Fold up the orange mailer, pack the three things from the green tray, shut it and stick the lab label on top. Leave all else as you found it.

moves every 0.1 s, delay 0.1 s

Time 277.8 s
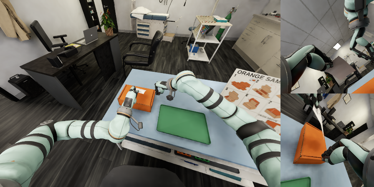C548 R525603345491599511437486577000t511534604i518540605m503541605e600584280 L495585333525541588489591461000t512467604i519460605m502458604e407595285 E504540

hold
hold
hold
R495501506 L498502510
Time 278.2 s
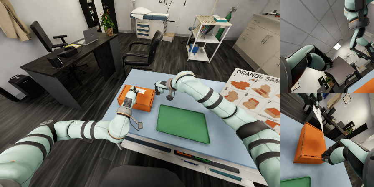C548 R525603346491599511437486577000t511534604i518540605m503541605e599584280 L494585333525541588489591461000t512467604i519460605m502458604e406595285 E504540

R492503513 L498506521
R491504517 L497508527
R489504519 L497508530e500489508
R488504520 L497508531e502489510
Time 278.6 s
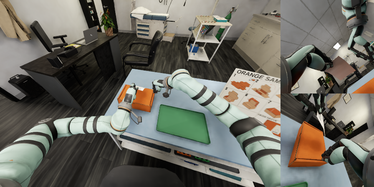C548 R521606353491599510437487577000t511534604i518540605m503541605e593584284 L493589345525540588489591461000t512467604i519460605m502458604e405592287 E504540

R489504520 L497509531e503491509
R489505519 L497509531e505493508
R489504519 L498510529e507495508
R490503517 L500514522e508499505
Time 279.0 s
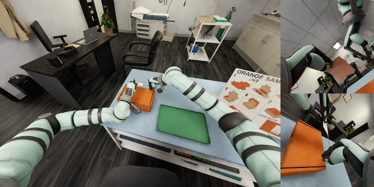C548 R516608362491599510437487577000t511534604i518540605m503541605e584583289 L492594359525540588489591461000t512467604i519460605m502458604e407588291 E504540

R492502514 L501518513e509504502
R495501508 L500518503e506506499
L500517494m502506496
L498515489
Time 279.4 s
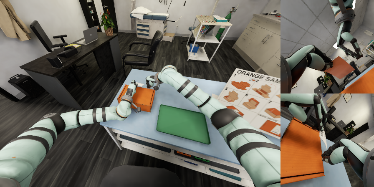C548 R513609366491599511437486577000t511534604i518540605m503541605e580582290 L492603361525541588489591461000t512467604i519460605m503458604e410591290 E504540

L497514486499500500500
L496513486
L496512487499500500500
L497512489498500500500
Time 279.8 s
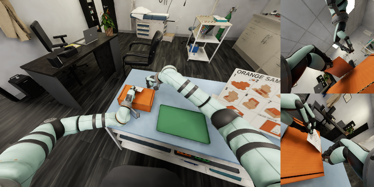C548 R513609367491599511437486577000t511534604i518540605m503541605e580582291 L491609356525542587489591460000t513467604i519460605m505458604e408595286 E504540

L498512491e500503497
L499511492499500501500
L499510493499500501500
L499509493498500501500
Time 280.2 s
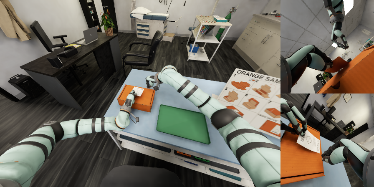C548 R513610367491599511437486577000t511534604i518540605m503541605e580582290 L490615353525544586488590458000t513467604i519460605m505458604e407597284 E504540

L499506495
L499503497t502484494m499505497
hold
hold
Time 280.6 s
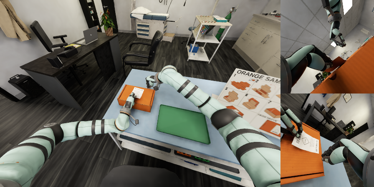C548 R513610367491599511437486577000t511534604i518540605m503541605e580582291 L490617352525545586487589457000t513467604i519460605m504458604e407598283 E504540

hold
hold
hold
R500497499
hold
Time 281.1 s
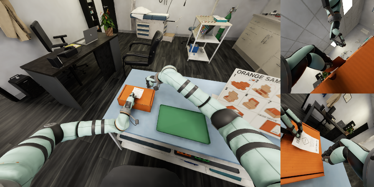C548 R513609367491599511437486577000t511534604i518540605m503541605e580582291 L490617352525545586487589457000t513467604i519460605m504458604e407598283 E504540

hold
hold
R490502501
R480506503
R474507504
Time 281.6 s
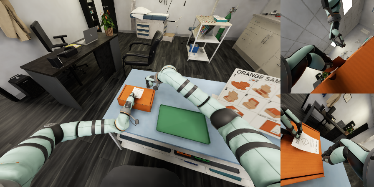C548 R510610367491599511437486577000t511534604i518540605m503541605e576582292 L489617352525545586487589457000t513467604i519460605m504458604e407598283 E504540

R472508505
R472509505
R473508505
R482508502
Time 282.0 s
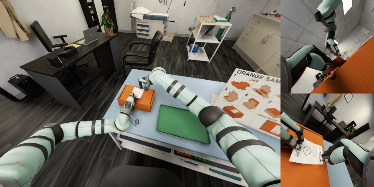C548 R498615370491599510437487577000t511534604i518540605m503541605e564582294 L490617352525545586488589457000t513467604i519460605m504458604e407598283 E504540

R493509500
R499510499
R501510499
R501509499
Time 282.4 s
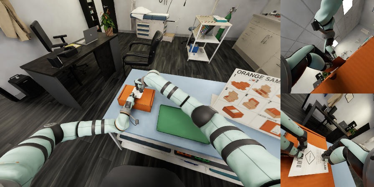C548 R494620371491599511437486577000t511534604i518540605m503541605e562583293 L490617352525545586488589457000t513467604i519460605m504458604e407598283 E504540

R501507498 Lt502488495i499505498m500504497
R501506499t501506498i500499499m500498499 Lt501496499i499502500m500501500
Rt502513495i499494497m500496498 Lt500501500i499500500m500499500
Rt503519492i498490495m501494497 Lt500501500i500499500m500498500
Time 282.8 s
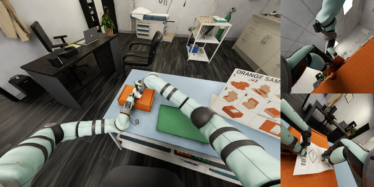C547 R494621372491599511437486576000t511535603i519540605m503541605e561584294 L490617352525545586488589457000t513468604i519459605m504458604e407598284 E504540

Ri498490495m501494497 Lt500502500i500499500m500497500
Lt500502500i500498501m500497501
Lt500506500i500493501m500494501
Ri500492496 Lt500509500i500489501m500493501
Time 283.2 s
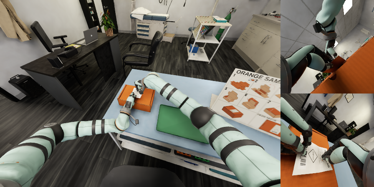C547 R494622372491599511437486577000t510538603i516537603m504540604e561584294 L490617352525545586487589457001t513470605i518457606m504455604e407598284 E504540

R501505499t505517493 Lt500508500i500491500m500494501
Rt505518493i500491496 Lt500506499m500496501
hold
Ri499492496 Lt500502499i499500499
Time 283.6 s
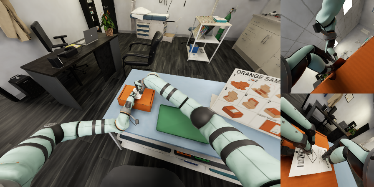C547 R494621371491599511437486576000t510538603i517536603m504541604e561584294 L490617352525545586487589457018t513479604i518447606m504448605e407598284 E504540

Rt504510496i499497498m500497498 L499498498m500499500
Rt503508497i499498499m500497499 L498498492t499500500
L496499486t499499500
Rt504516493i498490495m500494498 L495498483t499498500
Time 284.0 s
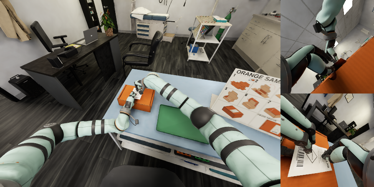C548 R494621371491599511437486576000t511540603i518539604m504541604e561584294 L489617351524545586487589457019t513480604i517448605m504447605e406598282 E504540

L496498481t499498500
L496498481t500498500e493501493
Rt502503499i499499500m501499500 L496499486t500497500e494500495
Rt502501500i499500500 L498500492t500496500e497501497
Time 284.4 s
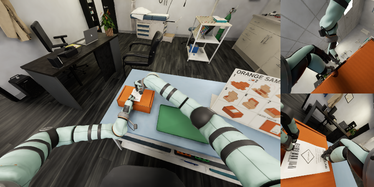C547 R494622371491599511437485576000t511542602i519537604m502540604e561584294 L487617344525545586488589457017t512477604i517448605m504447605e403599280 E504540

Rt502502499
Rt502504498i498496498m501498500 Lt500498500
hold
Rt503508497i499494497m500497499
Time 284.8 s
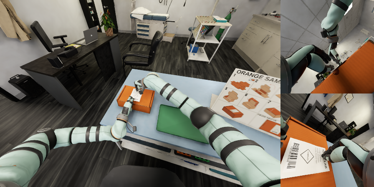C547 R494621371491599511437485576000t511541603i518539604m504540604e561584294 L487617342525545586488589457014t512474604i517448605m504447605e403599279 E504540

Rt504513494i499491495m500495498
R502500499t503512495m500496498 L497497500
R502491500t503508497i499495498m501497499 L490494501
R500487495t504512494i500492496m501496498 L483492501
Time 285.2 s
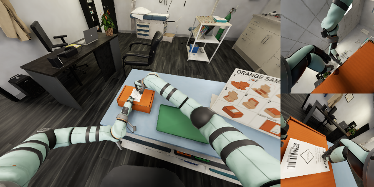C548 R494621371491599511437486577000t510540602i516538604m503541604e562583294 L485617342525545586488589457014t512474604i517448605m504447605e401598278 E504540

R496490484t504511495i500493497 L479490500
R494495476t504512494i500492496 L473488501t500506500i500494500m500494500e479482496
R493497475t505515493i500490495m501494497 L467486504t500512500i500488500m500488500e475476496
R495498482 L462486507t500512500i500488500m500488500e474473493
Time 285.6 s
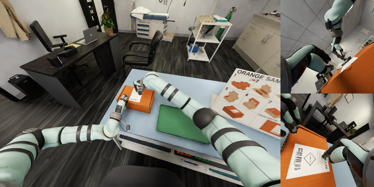C548 R492618364491599511437486577000t511541602i518538604m503541605e565586292 L474612343525545586487589457019t512476604i517445605m504445605e390590275 E504540

R498498492 L459486509e474471490
R500502497t503511495i499493496 L458485509e476470489
R501507499t501503499i500499500m499498500 L459485509e478470488
R501509499t500496501i501503502m498500501 L462485508e482472488
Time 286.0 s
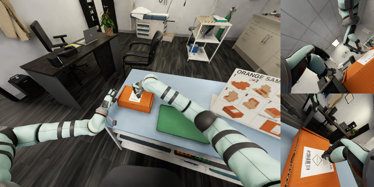C548 R491619361491599511437486577000t512541602i519537603m504541605e566588291 L456607347525545586487589456039t512486604i517435605m504435605e379576270 E504540

R501509499 L467487507e486476490
R501507499t499496501i500503501m499501501 L477491504
Rt500498500i500501501m500501501 L491495501
R502500499t499498500m500501501 L499498501
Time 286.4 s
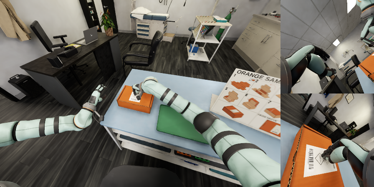C547 R491621361491599511437486577000t511540602i519540605m503541605e565588291 L443602350525545586487589457039t512487604i517435605m504435605e375568267 E504540

R502491499t499497500i501501500
R500487495
R497490486t499498500
R496495480
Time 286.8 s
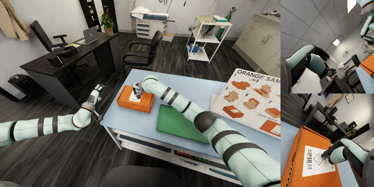C548 R491618359491599511437486577000t511539602i519538604m503541605e566588290 L443602350525545586488589456039t512487604i517435605m504435605e375568266 E504540

R496496479
R497501484i502503501
R499507492
R500510497i502504501
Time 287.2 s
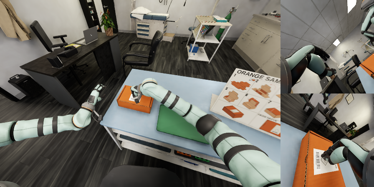C548 R489619353491599511437486577000t511539602i520538604m503541605e568591288 L443602350525545586488589457039t512487604i517435605m504435605e375568267 E504540

R501510499
R501507499
Rt498498500m499502501
R501504499
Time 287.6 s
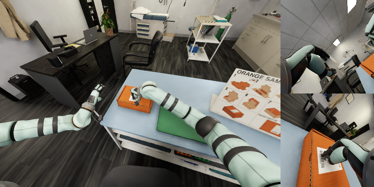C548 R489622353491599511437486577000t511539602i520538604m503541605e567592288 L443602350525545586488589457039t512487604i517435605m504435605e375568267 E504540

hold
hold
hold
R501494499t499498500
R502485499t499497500i502504501
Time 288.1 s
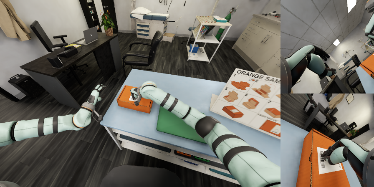C548 R489622353491599511437486577000t511539601i520538604m502541604e567592288 L443602350525545586488589457039t512487604i517435605m504435605e375569267 E504540

R503480499t499490502i503509503m499507503
R507482497499501500500t499477502i504522504m499521503
R520482493499503499500t499470502i503531504m500527501
R533481491498505499500t500475500i500526501m500520499
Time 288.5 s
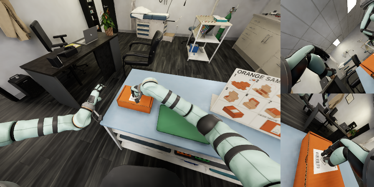C548 R491615352492599510438487578014t509525603i523550608m501554608e571590289 L443602350525545586488589457039t512487604i517435605m504435605e375568267 E504540

R541481489497506498500t501486500i499518499m502513498
R545483488497506498500i497510498
R546483489497506498500t502499501i498507498m502503499
R546483489496506498500i498506498m501500499
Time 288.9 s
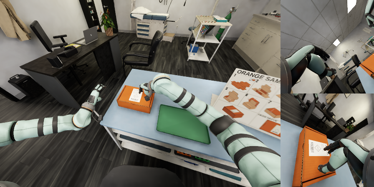C548 R509607347495600508445491583051t510507603i521569609m502571606e586588286 L443602350525545586488589457039t512487604i517435605m504435605e375568267 E504540

R545483488496506498500i498504498
R545483488497506498500t501501500
R545483488497506498500i499502498
R544483489496506498500i499499498
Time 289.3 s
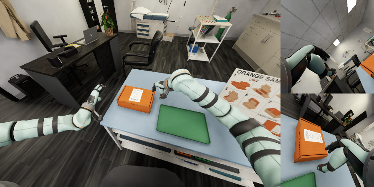C548 R529600342498600504453496588052t511507604i519573607m503571606e600582280 L443602350525545586488589457039t512487604i517435605m504435605e375568267 E504540

R536486491497505498500t501501501
R526490493498504498500i499498499
R514494496
hold
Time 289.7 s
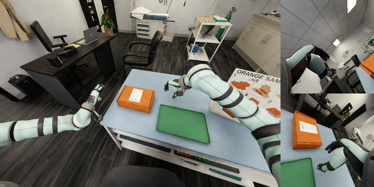C548 R542595339500600501459500591050t512508605i518571606m503571606e608577276 L443602350525545586487589457039t512487604i517435605m504435605e374568267 E504540

R501499499
hold
hold
hold
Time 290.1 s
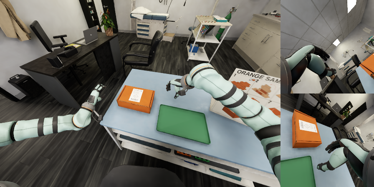C548 R543595339501600500459500591050t512508605i517571605m503571606e609577276 L443602350525545586488589457039t512487604i517435605m504435605e375568267 E504540

hold
hold
hold
hold
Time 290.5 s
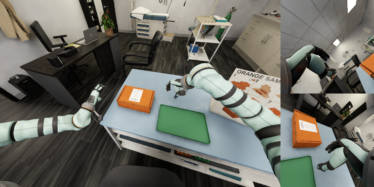C548 R543595339501600500459500591050t512508605i517571605m503571606e609577276 L443602350525545586487589457039t512487604i517435605m504435605e375568267 E504540

done
